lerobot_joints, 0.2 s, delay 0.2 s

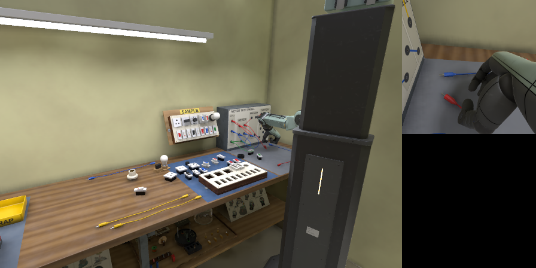R joints -63 22 64 -37 -76 116, 468 488 48, 18 35 -92, 78 -62 -9, 9, tips 22 36 129, 23 77 131, 8 53 89, -13 48 79. Torso joints 766. Base. Camera -1071 -144 551, 74 62 -26, 65 -76 0
{"j1.pos": -62.9, "j2.pos": 22.3, "j3.pos": 64.5, "j4.pos": -37.2, "j5.pos": -76.1, "j6.pos": 116.0, "grip.pos": 8, "thumb_x.pos": 22.3, "thumb_y.pos": 36.5, "thumb_z.pos": 128.7, "index_x.pos": 23.4, "index_y.pos": 76.7, "index_z.pos": 130.5, "middle_x.pos": 8.4, "middle_y.pos": 52.7, "middle_z.pos": 89.4, "ring_x.pos": -13.3, "ring_y.pos": 48.3, "ring_z.pos": 79.3, "t1.pos": 765.9, "forward.pos": 0.0, "left.pos": 0.0, "turn_left.pos": 0.0}

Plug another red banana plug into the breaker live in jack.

{"j1.pos": -64.2, "j2.pos": 28.4, "j3.pos": 47.4, "j4.pos": -45.9, "j5.pos": -67.0, "j6.pos": 123.4, "grip.pos": 9, "thumb_x.pos": 22.3, "thumb_y.pos": 35.5, "thumb_z.pos": 128.7, "index_x.pos": 23.4, "index_y.pos": 77.7, "index_z.pos": 130.5, "middle_x.pos": 8.4, "middle_y.pos": 52.8, "middle_z.pos": 89.0, "ring_x.pos": -13.4, "ring_y.pos": 48.6, "ring_z.pos": 79.3, "t1.pos": 765.9, "forward.pos": 0.1, "left.pos": 0.0, "turn_left.pos": 0.0}
